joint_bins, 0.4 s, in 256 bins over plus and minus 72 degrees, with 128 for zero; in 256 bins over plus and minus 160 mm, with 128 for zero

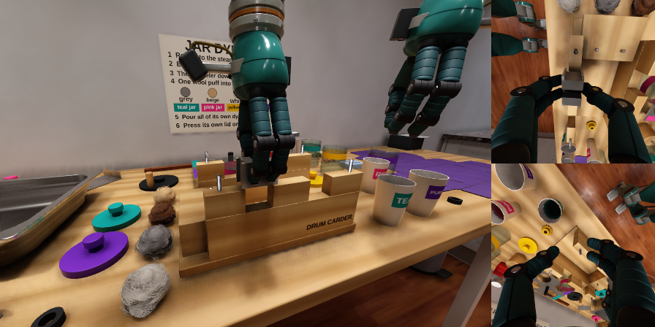R joints 74 95 -48 121 104 -89 -93, 382 -328 1063, 12 5 -99, -76 64 -6, 41, tips 0 -30 146, 12 28 146, -12 28 146. L joints 110 19 -79 80 -77 86 84, 404 -111 1005, -3 -1 -100, 100 2 -3, 21, tips 0 18 145, 12 -19 146, -12 -20 146. Torso joints 480. Base. Head -18 17. Camera 197 -29 1079, 91 -29 -30, -31 -95 0

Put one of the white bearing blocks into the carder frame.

128 128 128 128 128 128 128 84 128 128 128 128 128 128 128 128 128 128 127 128 127 128 128 128 12 128 128 128 128 128 128 128 128 128 128 128 128 128 128 128
